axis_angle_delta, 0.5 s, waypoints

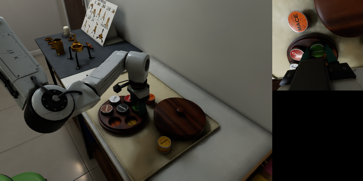R 740 -186 901, 0 0 -100, 0 -100 0, 49. Base. Camera 419 -669 1469, 42 65 -63, 84 -54 0

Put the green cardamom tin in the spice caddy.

position: 0.0 0.0 -0.2; rotation: -0.04 -0.38 -0.93 0.2; gripper: 6.4
base: 0.0 0.0 0.0
